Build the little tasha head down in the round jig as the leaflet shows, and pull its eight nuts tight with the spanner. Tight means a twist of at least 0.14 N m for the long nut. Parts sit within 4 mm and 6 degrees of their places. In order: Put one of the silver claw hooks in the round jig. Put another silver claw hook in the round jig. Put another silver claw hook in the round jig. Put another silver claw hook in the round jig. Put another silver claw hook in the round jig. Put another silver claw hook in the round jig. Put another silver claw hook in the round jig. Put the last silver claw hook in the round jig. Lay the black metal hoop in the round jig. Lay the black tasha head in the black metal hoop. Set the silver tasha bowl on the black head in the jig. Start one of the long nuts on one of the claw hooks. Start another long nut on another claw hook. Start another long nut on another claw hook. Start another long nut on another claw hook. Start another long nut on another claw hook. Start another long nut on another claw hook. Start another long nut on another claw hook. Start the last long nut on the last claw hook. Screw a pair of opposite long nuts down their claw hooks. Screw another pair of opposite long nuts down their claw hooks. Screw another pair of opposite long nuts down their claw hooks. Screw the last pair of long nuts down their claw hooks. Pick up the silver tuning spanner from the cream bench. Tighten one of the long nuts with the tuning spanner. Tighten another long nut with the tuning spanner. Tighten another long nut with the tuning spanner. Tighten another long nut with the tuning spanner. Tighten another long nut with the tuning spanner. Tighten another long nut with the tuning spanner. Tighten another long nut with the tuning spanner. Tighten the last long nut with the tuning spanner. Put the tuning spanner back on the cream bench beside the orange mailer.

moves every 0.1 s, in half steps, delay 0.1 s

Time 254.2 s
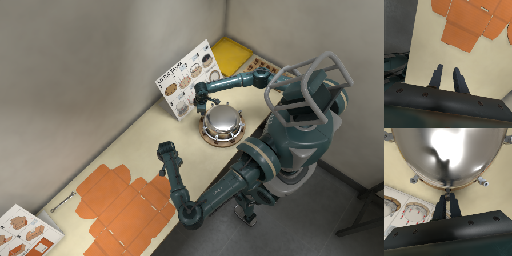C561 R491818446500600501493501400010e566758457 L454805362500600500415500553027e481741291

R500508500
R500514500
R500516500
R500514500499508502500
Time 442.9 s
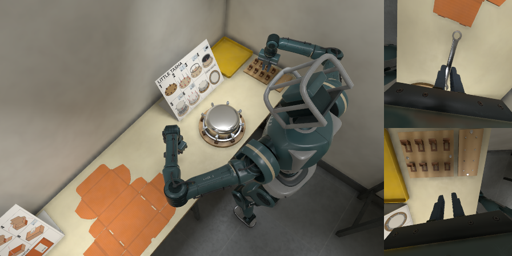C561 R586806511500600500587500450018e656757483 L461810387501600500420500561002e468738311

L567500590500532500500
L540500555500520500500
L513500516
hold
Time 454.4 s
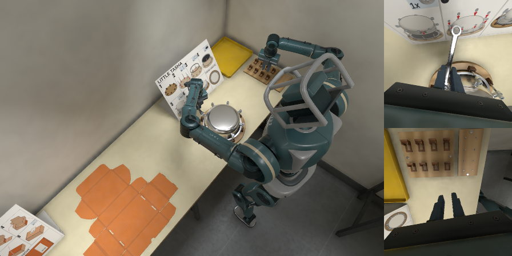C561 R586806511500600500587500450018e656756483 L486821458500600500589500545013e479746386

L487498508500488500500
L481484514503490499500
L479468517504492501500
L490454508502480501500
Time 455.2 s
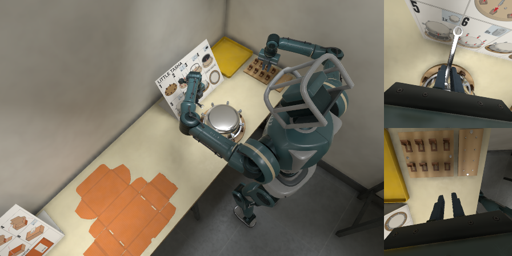C561 R586806511500600500587500450018e656756483 L483810461496600502561501579012e479740386

L519494489502406511500e508480510
L528494487498406511500
L532500488495410511500
L527522492496432509500
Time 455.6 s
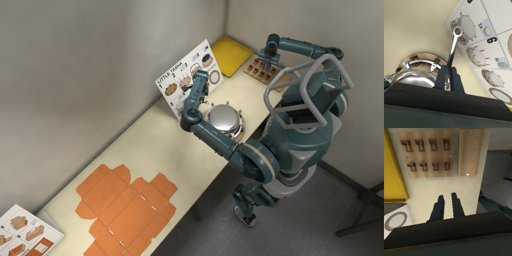C561 R586806511500600500587500450018e656756483 L488809458488599495494504600012e481736388

L518542495497458505500
L507546497499480502500
L503536499
L500518500
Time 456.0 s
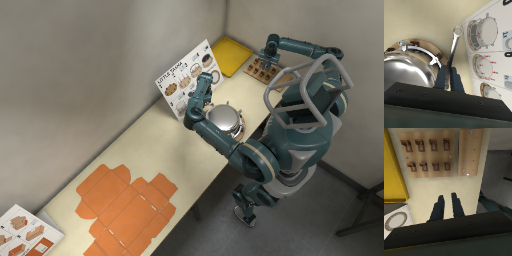C561 R586806511500600500587500450018e656756483 L491817457487599490466505594012e484740392

L500504500
L500500500
hold
L502500501
L508502506499502502500e507496507
L517502511499506502500e515498517
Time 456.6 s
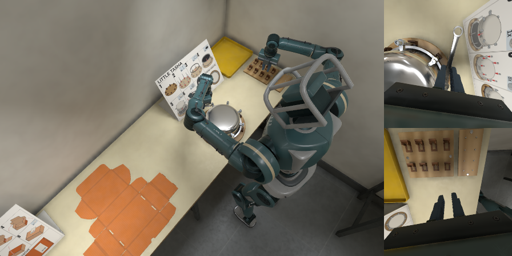C561 R586806511500600500587500450018e656756483 L491818457487599490466505594012e484742392

L518502517499510502500e518500517
L514502519500516500500e514500514
L505502522500536500500
L498500525502556501500
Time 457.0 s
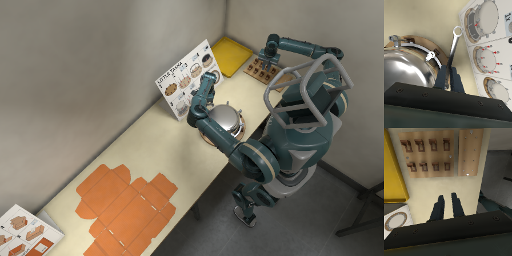C561 R586806511500600500587500450018e656756483 L494819461484598491477505597012e487742396

L500500529503562499500
L503502528500564500500
L506500530500564500500
L510502528501564498500e506500506
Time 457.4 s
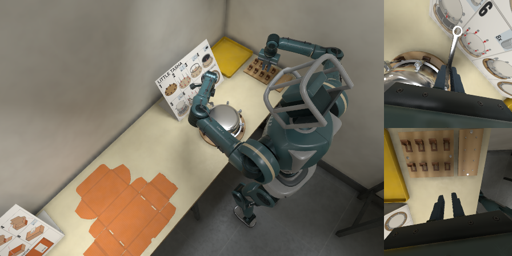C561 R586806511500600500587500450018e656756483 L494819467481598499524505597012e489743397

L513502528501566498500e503500502
L517500525503564499500e500502500
L520500525503564499500e500502500
L522500522501564498500e502500501
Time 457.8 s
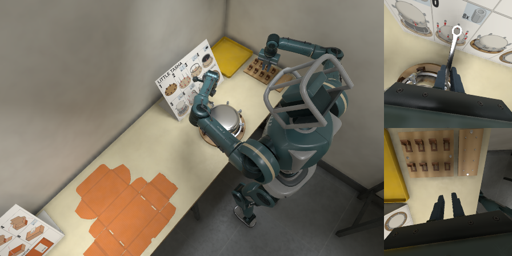C561 R586806511500600500587500450018e656756483 L497819472483598508566505575013e490743397

L521500519501558498500
L520500513501546498500
L512500508501526498500
hold
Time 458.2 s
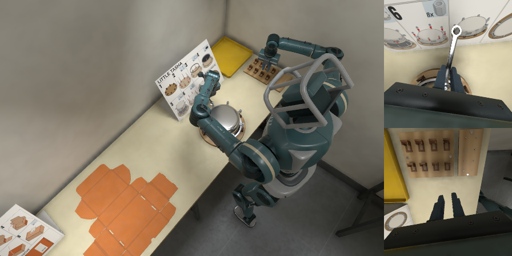C561 R586806511500600500587500450018e656756483 L500819475488598514589505545013e490744398

L503500502500504500500
hold
L502500504500500500500
L494500506501494498500
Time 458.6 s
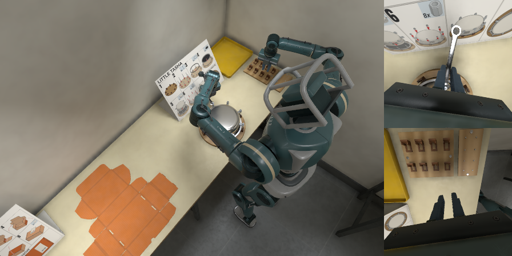C561 R586806511500600500587500450018e656756483 L501819476488598514590505543013e490744398

L487496508501486498500
L481480514502488501500
L482462517503492502500
L509454504500482500500
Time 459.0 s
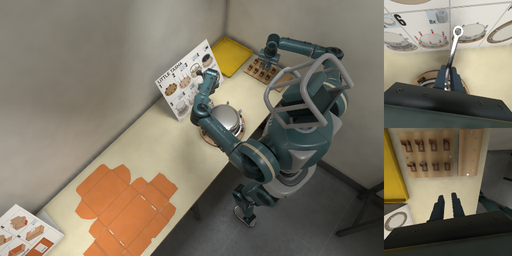C561 R586806511500600500587500450018e656756483 L498816478487598514587504549012e491744398

L533450493500466500500
L559468486500448500500e518470512
L570494481498440499500e529480522
L555522486497454501500e527502518
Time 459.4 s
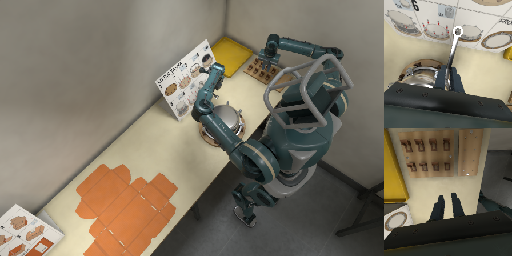C561 R586806511500600500587500450018e656756483 L507808476484598510568504573012e493738400

L532542492500474500500
L512548496500488500500
L503536499
L501520498
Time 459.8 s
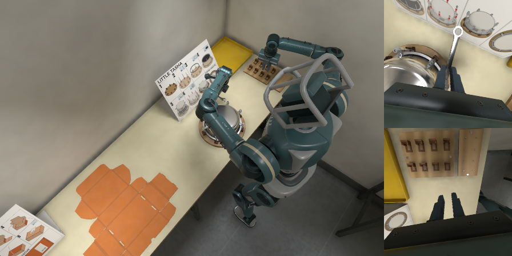C561 R586806511500600500587500450018e656756483 L513817474482598505554505584012e497741403

hold
hold
hold
L506500494502494501500
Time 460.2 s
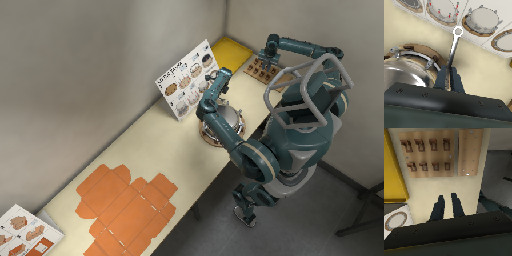C561 R586806511500600500587500450018e656756483 L514818474482598506554505584012e498742403

L515502488502488501500
L519502489
L522502495500502500500
L520502506500524500500
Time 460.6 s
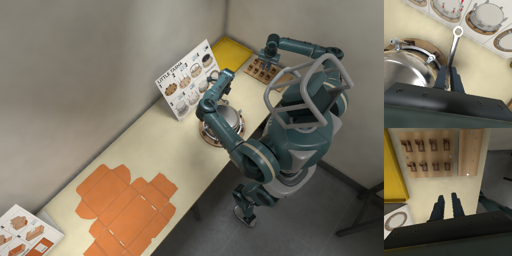C561 R586806511500600500587500450018e656756483 L517819472482598506549504587012e497742403

L518500517500546500500
L517500521500556500500e505496503
L521500519500560500500
L522500517500562500500
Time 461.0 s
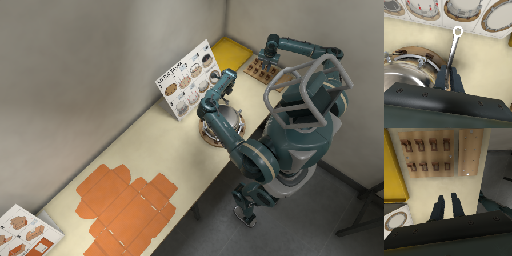C561 R586806511500600500587500450018e656756483 L521819475484598511576505565012e499742404

L524500514501562498500
L526500512501560498500
L528500509501560498500
L529500507501562498500e498500499
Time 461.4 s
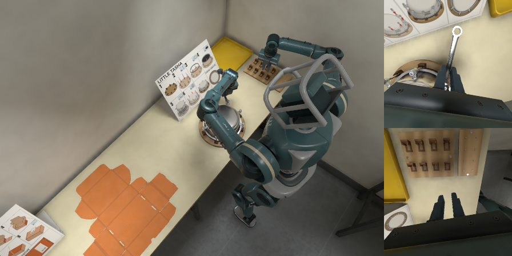C561 R586806511500600500587500450018e656756483 L526819478491598518597505524012e499743404

Re501504498 L529500503500562500500
L529500500500562500500
L528500497501560498500
L525500495501554498500
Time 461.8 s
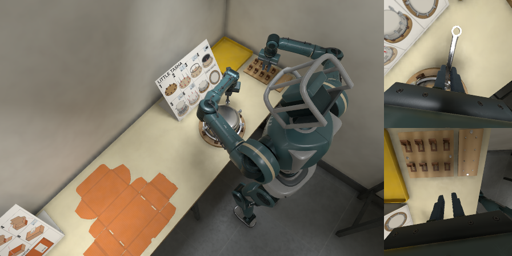C561 R586806511500600500587500450018e656757483 L532819479499598520598505479013e498744404

L521500494500544500500
L512500496500524500500
L506500499500510500500
hold
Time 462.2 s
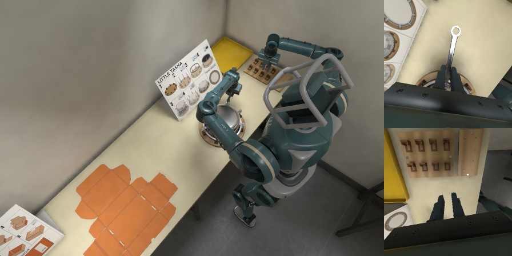C561 R586806511500600500587500450018e656756483 L535819478504598520589505455013e497746403

L503500499
L502500501500500500500
L499498509500492500500
L498494518500486500500
L499478523e513488509
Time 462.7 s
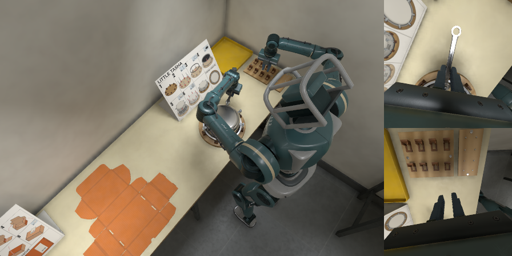C561 R586806511500600500587500450018e656756483 L535819478504598519590505457012e498746403

L501462517500492500500e510472507
L506454494494474498500
L515458469487452498500
L524482449481434497500
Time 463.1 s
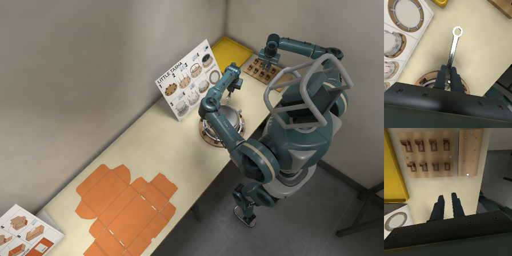C561 R586806511500600500587500450018e656757483 L535812481502598518595504468012e500741405

L528508439477426495500
L519534453482444495500e503512502
L509550475491470496500e506520506
L504550491497488498500
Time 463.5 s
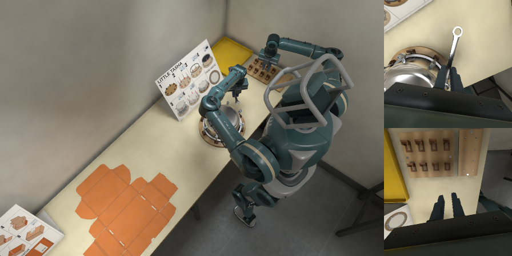C561 R586806511500600500587500450018e656757483 L540813469500600504599500515012e501740405

L502538497
L500520500500500500500
hold
L500500500
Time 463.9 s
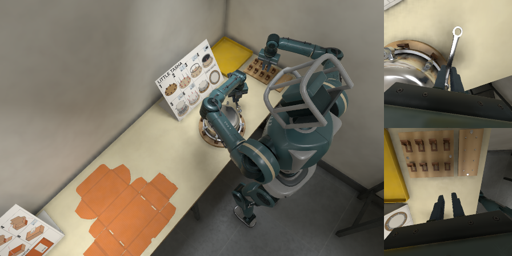C561 R586806511500600500587500450018e656757483 L541821468501600503598499520012e502744406

hold
L501500498
L504500491
L507500483502500501500
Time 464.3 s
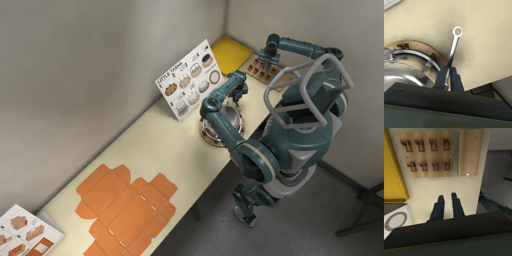C561 R586806511500600500587500450018e656757483 L541821468500600503598499520012e502744406

L510500481
L512500482500502500500
L521502483497522501500
L522498495500540500500
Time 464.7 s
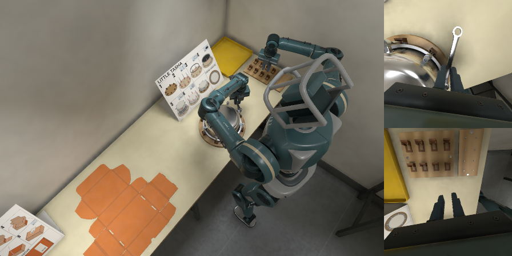C561 R586806511500600500587500450018e656757483 L543821464500600503598499518012e500743405

L525500502500552500500e511498505
L527500499500558500500e511498505
L528498497501560498500e510504507
L528500494501558498500e510500507
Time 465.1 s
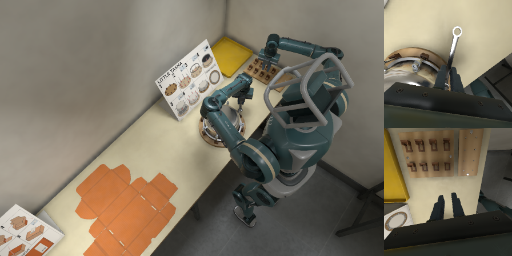C561 R586806511500600500587500450018e656756483 L549821463501600504597500477012e502744406

L527500492500558500500e506502502
L527498489500560500500e505504503
Re500504500 L524498485499560497500e502502501
L524498482499560497500
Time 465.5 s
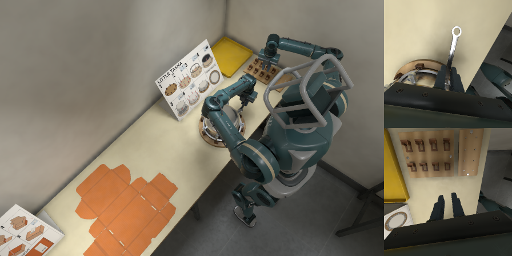C561 R586807511500600500587500450018e656757483 L554821461502600503578501437012e504744407

L520500480501560498500
L520500477500560500500
L516500479498552499500
L512498482498540499500
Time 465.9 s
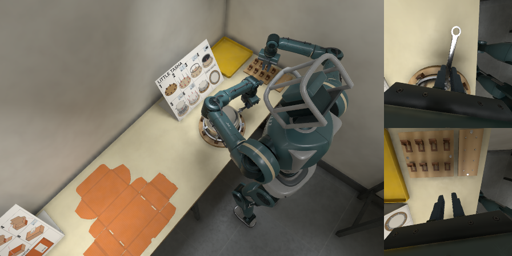C561 R586806511500600500587500450018e656756483 L558821457503600502544501410013e503744407

L508498488498524499500
hold
hold
L510500507498494499500
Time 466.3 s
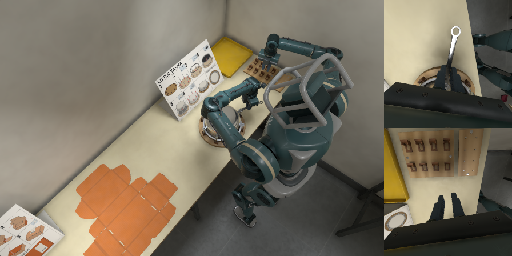C561 R586806511500600500587500450018e656756483 L558821456503600501531500405013e503745407

L516496515500488500500e519498510
L521476519501490498500e516484508
L516456508501498498500e503476502
L511450469501512498500e484466492
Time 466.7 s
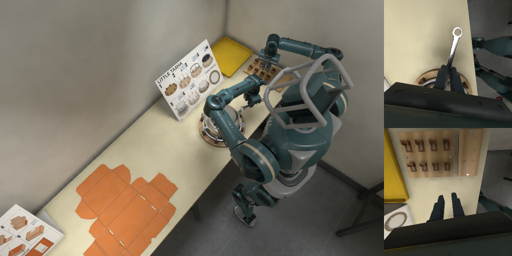C561 R586806511500600500587500450018e656757483 L562818458503600501537500407012e506744408

L514454425500528500500
L517472394500540500500
L518496385500544500500
L514526411500534500500
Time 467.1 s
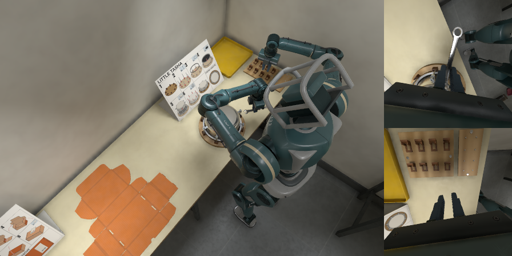C561 R586806511500600500587500450018e656757483 L565810440504600501514501401012e500737405

L507548449497518501500
L503550478497508501500
L500540493e507516504
L500522500
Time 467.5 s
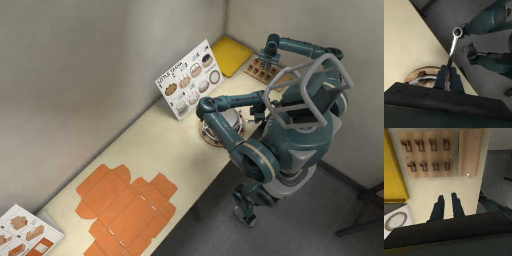C561 R586806511500600500587500450018e656757483 L566819430504600500501500400012e498740403

hold
L500500500
L500500500
L497500501500498500500
L489502502500490500500
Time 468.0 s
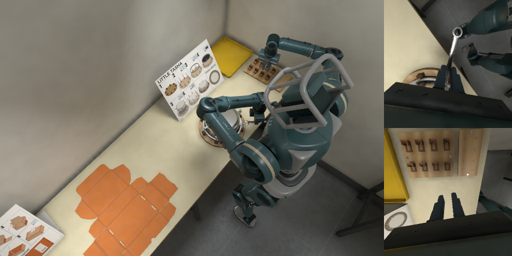C561 R586806511500600500587500450018e656757483 L566821430504600500501500400012e498741404

L482502502500484500500
L478500497500488500500
L479500491502500501500
L487500484502524501500
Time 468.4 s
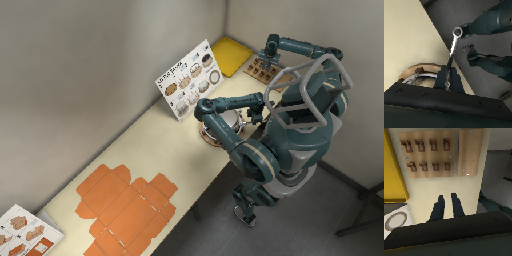C561 R586806511500600500587500450018e656757483 L562822430504600501509500400012e496741402

L491500477499544502500
L489502473498554503500
L485502471499560504500
L482500473499562504500e494486494
